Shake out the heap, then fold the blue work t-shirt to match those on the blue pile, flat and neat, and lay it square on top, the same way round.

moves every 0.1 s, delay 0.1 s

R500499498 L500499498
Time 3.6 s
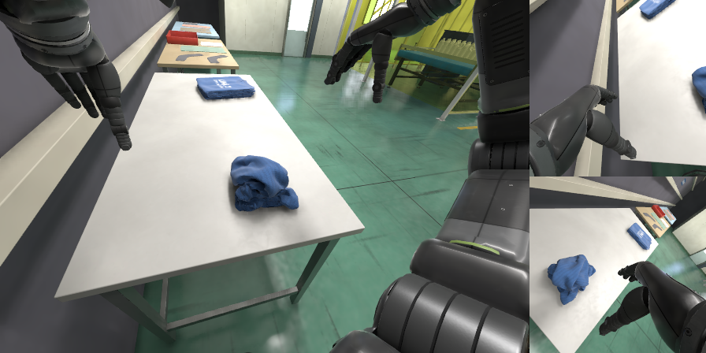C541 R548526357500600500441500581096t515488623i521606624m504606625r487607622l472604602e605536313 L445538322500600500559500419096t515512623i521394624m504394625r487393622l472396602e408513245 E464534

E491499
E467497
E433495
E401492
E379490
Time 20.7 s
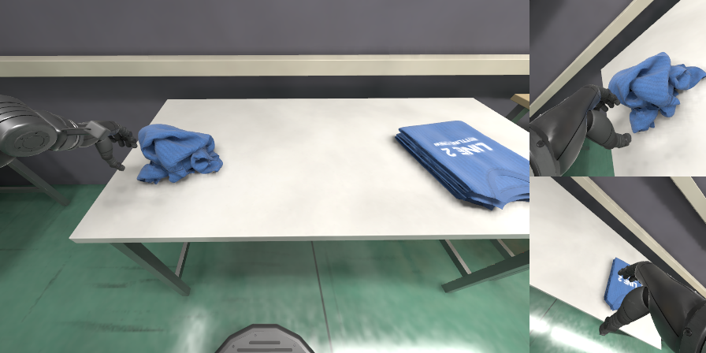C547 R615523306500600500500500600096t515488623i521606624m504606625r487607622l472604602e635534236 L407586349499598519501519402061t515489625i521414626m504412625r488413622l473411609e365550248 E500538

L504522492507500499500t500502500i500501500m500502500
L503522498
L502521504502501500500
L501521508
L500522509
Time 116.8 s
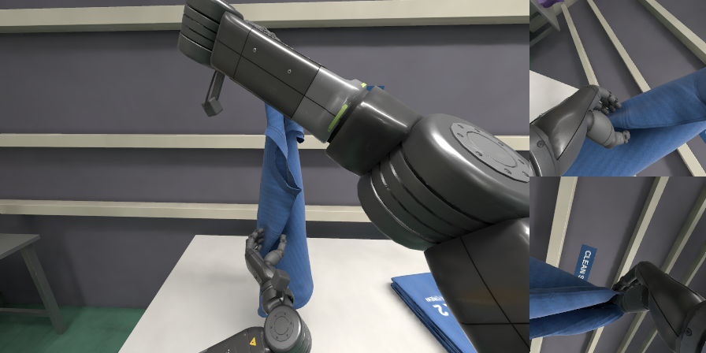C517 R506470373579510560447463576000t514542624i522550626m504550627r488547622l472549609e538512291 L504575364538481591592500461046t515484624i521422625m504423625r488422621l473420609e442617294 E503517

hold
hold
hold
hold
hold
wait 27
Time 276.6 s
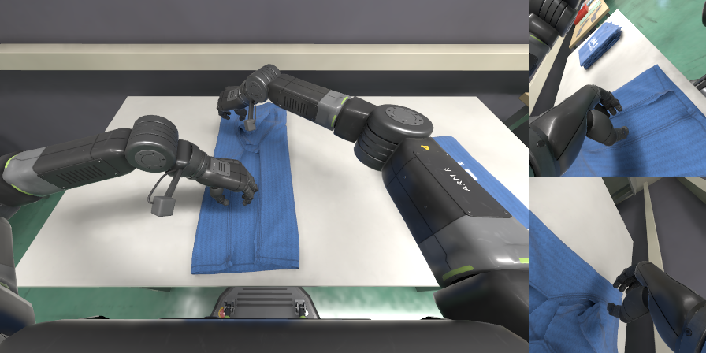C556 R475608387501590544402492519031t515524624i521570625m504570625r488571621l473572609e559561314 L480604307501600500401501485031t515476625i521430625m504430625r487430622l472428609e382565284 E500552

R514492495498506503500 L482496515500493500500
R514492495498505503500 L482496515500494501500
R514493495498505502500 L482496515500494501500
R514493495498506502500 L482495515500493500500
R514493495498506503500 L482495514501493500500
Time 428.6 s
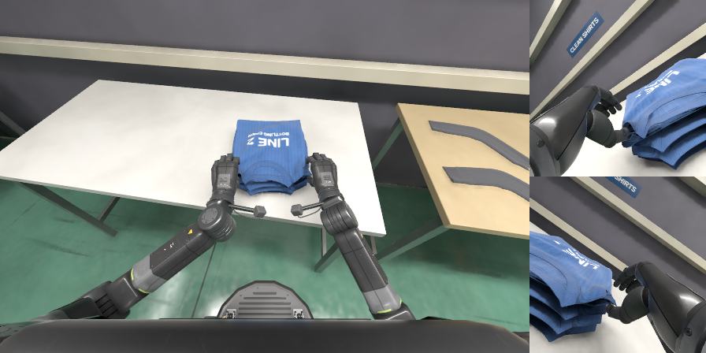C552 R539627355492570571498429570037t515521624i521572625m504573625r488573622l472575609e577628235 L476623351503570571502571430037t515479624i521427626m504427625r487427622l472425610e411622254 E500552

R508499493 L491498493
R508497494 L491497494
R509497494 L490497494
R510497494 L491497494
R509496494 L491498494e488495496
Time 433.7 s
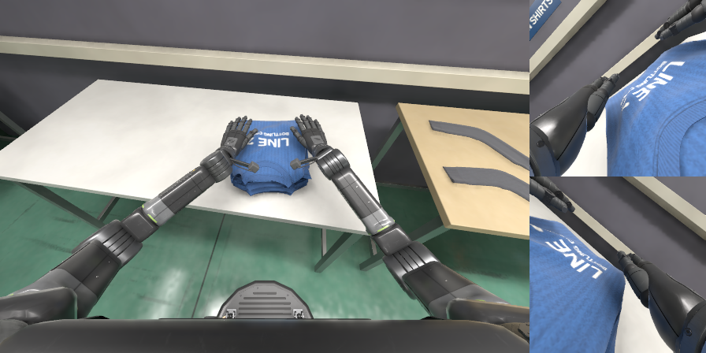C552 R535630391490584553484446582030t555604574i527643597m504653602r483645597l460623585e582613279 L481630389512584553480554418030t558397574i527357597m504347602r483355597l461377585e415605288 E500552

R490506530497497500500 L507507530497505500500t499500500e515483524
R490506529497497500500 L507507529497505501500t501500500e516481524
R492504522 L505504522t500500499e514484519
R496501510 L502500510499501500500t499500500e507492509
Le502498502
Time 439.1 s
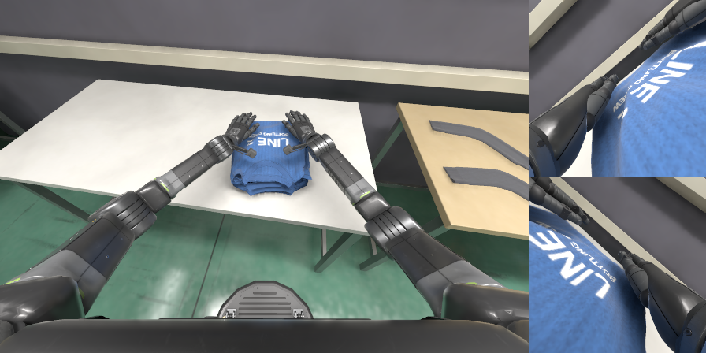C552 R530636405488587548480450584029t555604574i527643597m504653602r483645597l460623585e575607290 L481636402515587547474549417029t555396574i527357596m504346602r483355597l461377585e421599296 E500552

R502493475t499500500 L499494477500496500500t501500500e490510487
R501493476 L499493477501496500500e492510487
R501493476t500500501 L499494477500495500500e493510487
R501494476t502499500e514506486 L499493477500495500500
R502494476e514505486 L499494477500495500500
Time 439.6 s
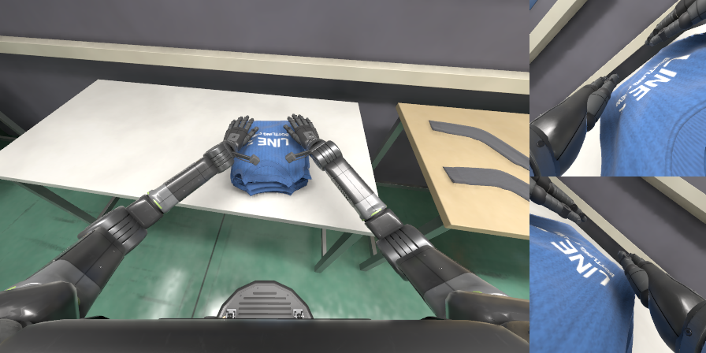C552 R531632392488587548480450584029t555604575i527643597m504653602r483645597l460623585e582612281 L480633390510587549482550415030t556396574i527357596m504346602r483355597l461377585e416605289 E500552

R502495476 L499494477500496500500
R501498477 L500498476
R501501477 L500502475
R500502478 L501503476
R500503478 L501502476
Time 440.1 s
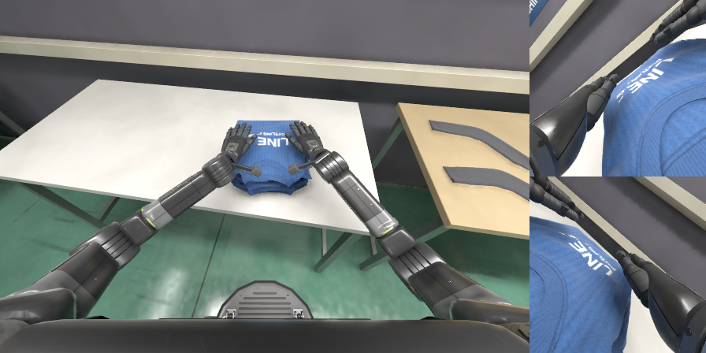C552 R532632380488587548480450584030t556604574i527643597m504653602r483645597l460623585e587616272 L480632378509587549485550415029t556396574i527357596m504346602r483355597l461377585e412609281 E500552

R500503478 L501503475
R501503477 L501503475
R501502478 L501502476e493503488
R500502478 L501502476
R500503478 L501503476
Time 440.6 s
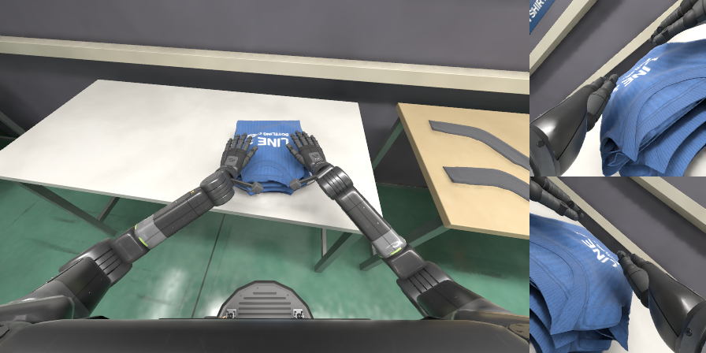C552 R532634368488587548480450584030t556604574i527643597m504653602r483645597l460623585e589619263 L481634365509586549485550415029t556396574i527357596m504346602r483355597l461377585e409613274 E500552

R501503480 L501503478
R501501489 L500501487
hold
R499499500
hold
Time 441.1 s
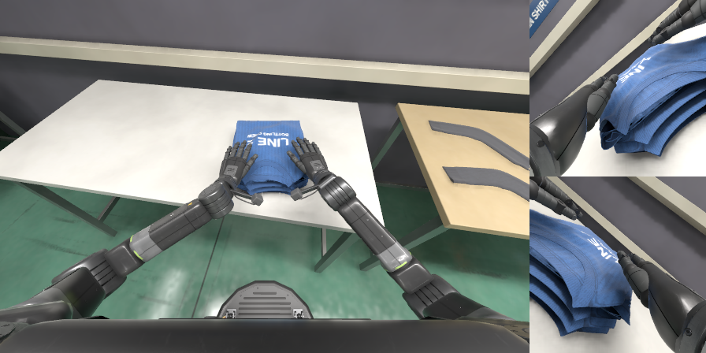C552 R532635363488587548480450584030t556604574i527643597m504653602r483645597l460623585e591620258 L481635359509587549485550415029t556396574i527357596m504346602r483355597l461377585e407614270 E500552

hold
hold
R500500500
R500501500
hold
hold
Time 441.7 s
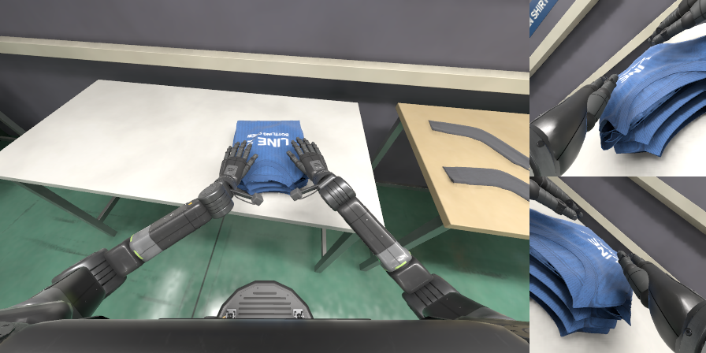C552 R532635363488587548480450584030t556604574i527643597m504653602r483645597l460623585e590620258 L481635359509587549485550415029t556396574i527357596m504346602r483355597l461377585e407614270 E500552

hold
R500503500 L500503500
R500507500 L500507500
R500508500 L500509499
R500508499 L500508499
R500508499 L500508499
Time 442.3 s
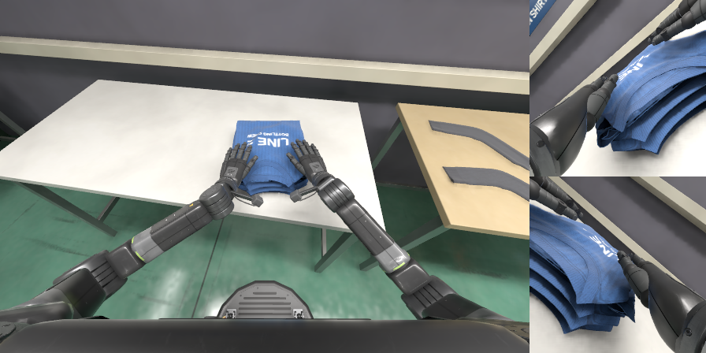C552 R532638363488587548480450584030t556604574i527643597m504653602r483645597l460623585e590621257 L481638359509587549485550415029t556396574i527357596m504346602r483355597l461377585e408615269 E500552

R500508500 L500508500
R500508500 L500508500
R500508500 L499508499
R501508499 L498508499
R501508499 L497508499e498499499
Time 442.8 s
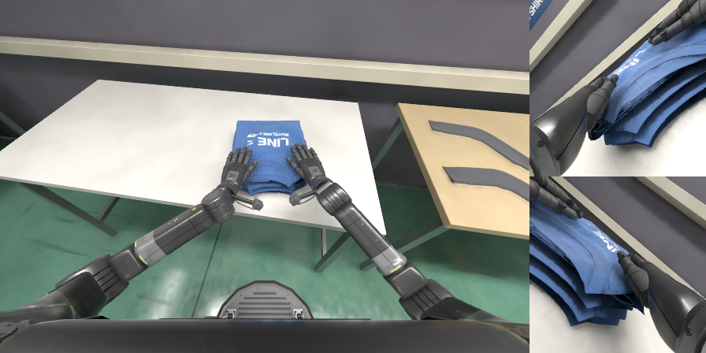C552 R532643363488587548480450584030t556604574i527643597m504653602r483645597l460623585e588622255 L481643359509587549485550415029t556396574i527357596m504346602r483355597l461377585e409616267 E500552

R501508499 L497508499
R501507499 L497507499
R502508499 L497508499
R502507499 L497507499
R501505499 L499505499
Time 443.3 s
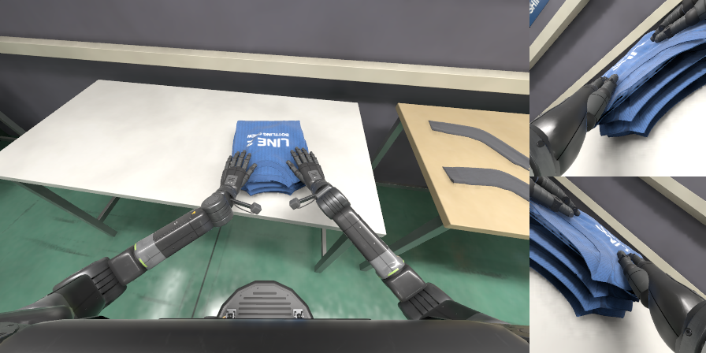C552 R533648363488587548480450584030t556604574i527644597m504654602r483645597l460623585e588622254 L479648358509587549485550415029t556396574i527357596m504346602r483355597l461377585e408617265 E500552

hold
hold
Rt499501500 L499500500r500500501
R500499500r499499500 L499499500
R500491500 L500491500r499501502
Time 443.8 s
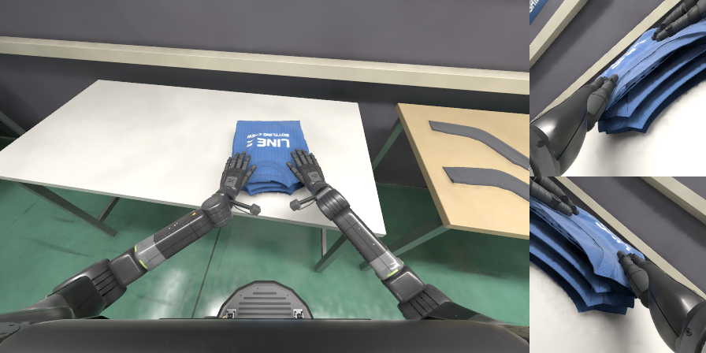C552 R533648363488587548480450584030t556604574i527644596m504654601r483645597l460623585e588622254 L479648358509587549485550415029t556396574i527357596m504346602r483354597l461377585e408617265 E500552

R500482500m500499501 L500482500
R500477500t501499500e510494509 L500477500
R501476500e510493509 L499477500r500500499
R505479498t500499500 L495479497
R510484494t500500501 L490483493
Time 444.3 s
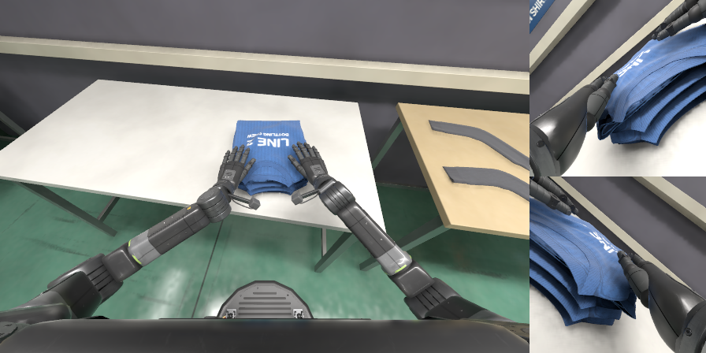C552 R534638362488587548480450584030t556604574i527644597m504653602r482644597l460623585e592620256 L478638358509587549485550415029t556396574i527357596m504346602r482356598l461377585e405614267 E500552

R514486491501500500500 L487487490501500500500
R516487490t500501500m500501499 L485488489
R517488490501500500500 L484488489
R517488490 L485488490501500500500e482490493
R517489490t498501500 L485489490e482489493
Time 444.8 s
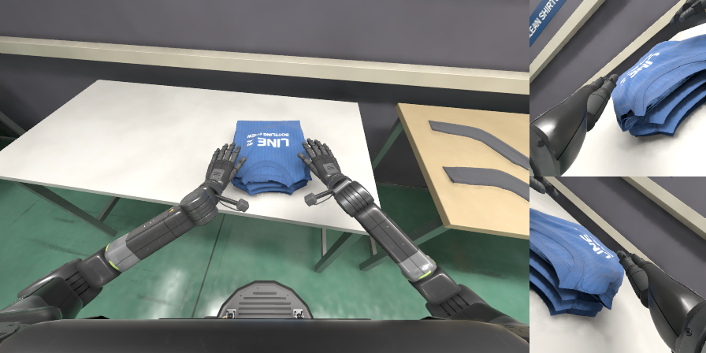C552 R543631357488586550480449584030t556604574i527644597m504654602r482644597l460623585e601615252 L470631352509586551485551416029t556396574i527357596m504346602r482355597l461377585e396610263 E500552

R516489491501500500500t500499500 L485489489
R517488491t501500500 L485488489
R516489490t497501500 L484488490501500499500
R517488491t493503500 L484489490
R515489492501500500500t496501500 L486490490501500500500
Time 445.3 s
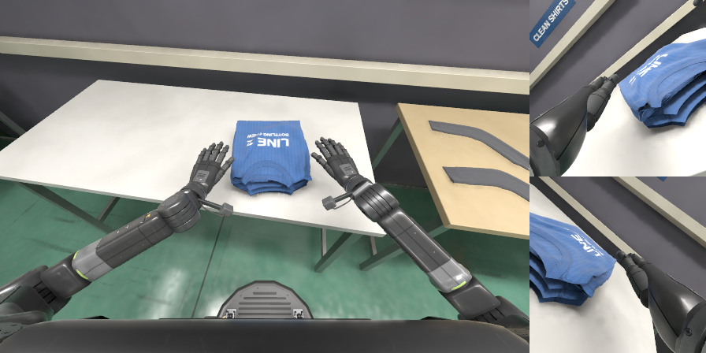C552 R552625352488585551480448583029t554605574i527644597m504654602r482644597l460623585e611609246 L462625347510585552485553416029t556396574i527357596m504346602r482355597l461377585e387604258 E500552

R509493495t499500500 L491493494
R503498498t502499500
Rt504499500
hold
hold
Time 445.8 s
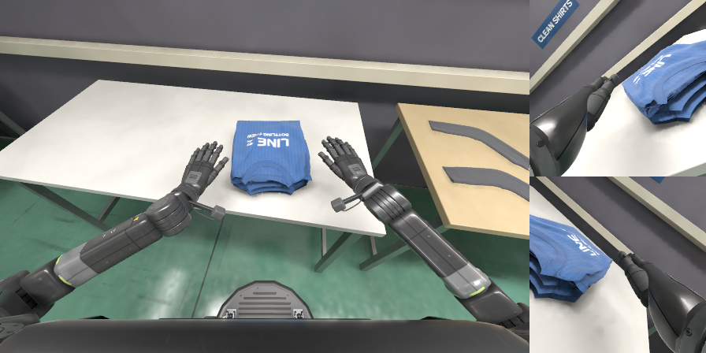C552 R554623351488585551480447582030t556604574i527644597m504654602r482644597l460623585e613607244 L460624345509585552485553416029t556396574i527357596m504346602r482355597l461377585e385602256 E500552

hold
R500500500t501500500
R501500501
Rt499500500
Rt497501500
Rt496501500
Rt499500500
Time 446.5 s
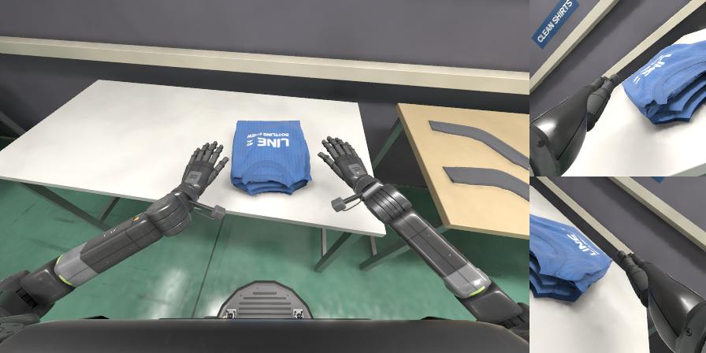C552 R555624351488585551480447583029t554604574i527644597m504654602r482644597l460623585e613607244 L460624345509585552485553416029t556396574i527357596m504346602r482355597l461377585e385602256 E500552

B496500500
B486500500
Rt501500500 B473500500
B460500500
Rr501500500 B451500500
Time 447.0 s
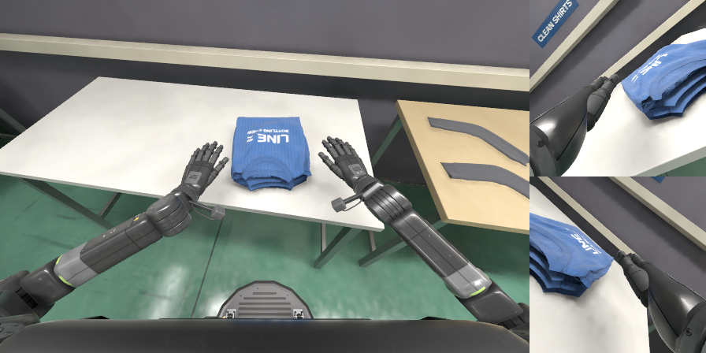C553 R555624350488585551480448583030t556604574i527644597m504654602r482644597l460623585e613607242 L460624344509585552485553416029t556396574i527357596m504346602r482355597l461377585e385602254 E500552

B448500500
B450500501
B457500501
B466500500
B480500500
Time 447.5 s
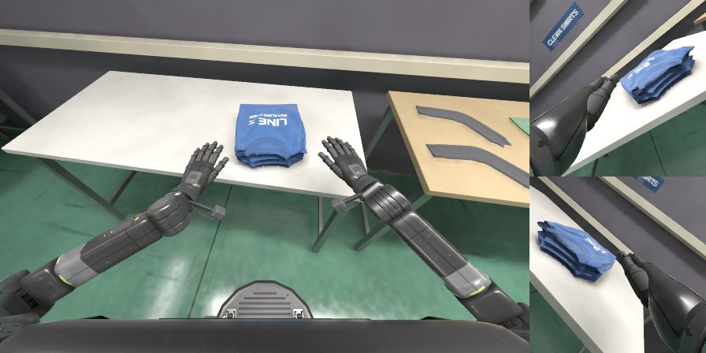C552 R555623352488585552480447582030t556604574i527644597m504654602r483644597l460623585e613607246 L460623346509585552485553417029t556396574i527357596m504346602r482355597l461377585e385602258 E500552

hold
hold
L500501503
hold
R500498496
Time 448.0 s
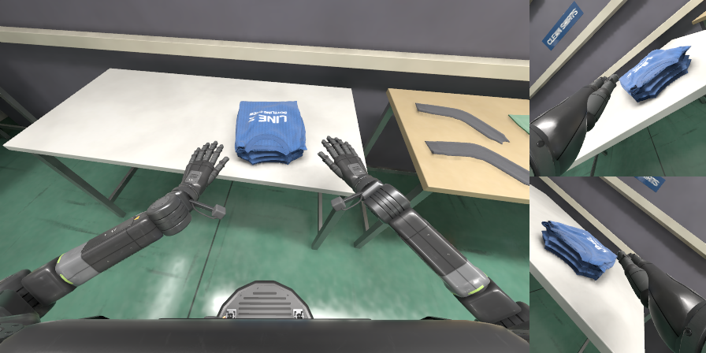C552 R555624351488585551480447583030t556604574i527644597m504654602r483644597l460623585e613607243 L460624345509585552485553416029t556396574i527357596m504346602r482355597l461377585e385602255 E500552

hold
hold
hold
hold
hold
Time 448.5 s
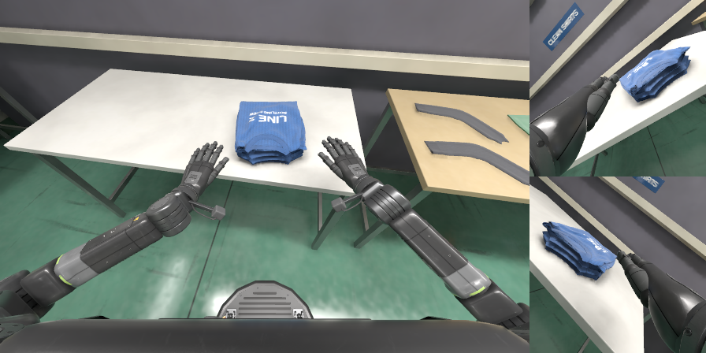C552 R555624351488585551480447583030t556604574i527644597m504654602r483644597l460623585e613607244 L460624345509585552485553416029t556396574i527357596m504346602r482355597l461377585e385602256 E500552

hold
hold
hold
hold
hold
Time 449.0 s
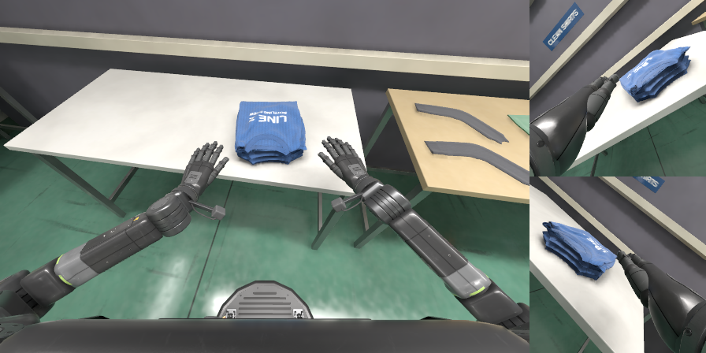C552 R555624351488585551480447583030t556604574i527644597m504654602r483644597l460623585e613607244 L460624345509585552485553416029t556396574i527357596m504346602r482355597l461377585e385602256 E500552

hold
hold
hold
hold
hold
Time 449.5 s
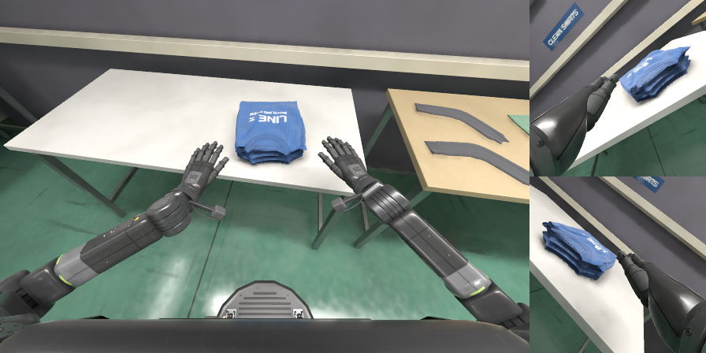C552 R555624351488585551480447583030t556604574i527644597m504654602r483644597l460623585e613607244 L460624345509585552485553416029t556396574i527357596m504346602r482355597l461377585e385602256 E500552

done
